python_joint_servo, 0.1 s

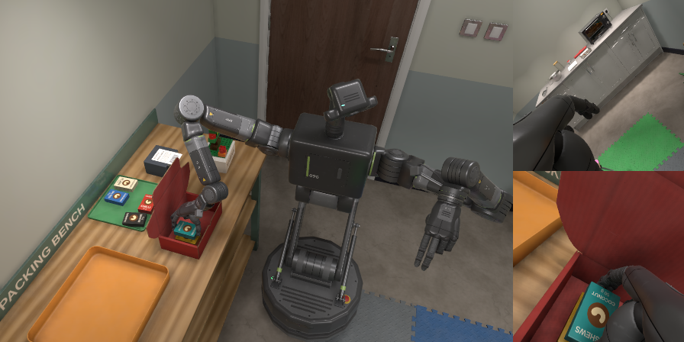R joints -24 122 0 130 60 -76 157, 356 -483 60, 20 0 -98, 1 -100 0, 79, tips 16 1 125, 24 94 126, 6 95 125, -10 43 56, -22 42 51. L joints 108 67 -53 108 84 -94 32, 445 281 418, 21 -1 -98, -97 15 -21, 96, tips 15 12 123, 24 -106 124, 6 -106 125, -10 -40 66, -21 -39 60. Torso joints 253. Base. Camera 1175 45 1311, -68 -21 -70, -32 95 2
right.servo_j([-0.420, 2.129, 0.008, 2.278, 1.040, -1.323, 2.744])
right.gripper.move(0.079)
right.move_thumb(0.016, 0.001, 0.125)
right.move_index(0.024, 0.094, 0.126)
right.move_middle(0.006, 0.095, 0.125)
right.move_ring(-0.010, 0.043, 0.056)
right.move_little(-0.022, 0.042, 0.051)
left.servo_j([1.889, 1.172, -0.926, 1.894, 1.474, -1.632, 0.551])
left.gripper.move(0.096)
left.move_thumb(0.015, 0.012, 0.123)
left.move_index(0.024, -0.106, 0.124)
left.move_middle(0.006, -0.106, 0.125)
left.move_ring(-0.010, -0.040, 0.066)
left.move_little(-0.021, -0.039, 0.060)
torso.move(0.253)
base.move(0.000, 0.000, 0.000)

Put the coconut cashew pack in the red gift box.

right.servo_j([-0.483, 2.127, 0.025, 2.267, 1.006, -1.313, 2.777])
right.gripper.move(0.064)
right.move_thumb(0.016, 0.011, 0.125)
right.move_index(0.023, 0.089, 0.126)
right.move_middle(0.006, 0.090, 0.125)
right.move_ring(-0.010, 0.044, 0.056)
right.move_little(-0.021, 0.041, 0.051)
left.servo_j([1.885, 1.176, -0.926, 1.895, 1.474, -1.628, 0.551])
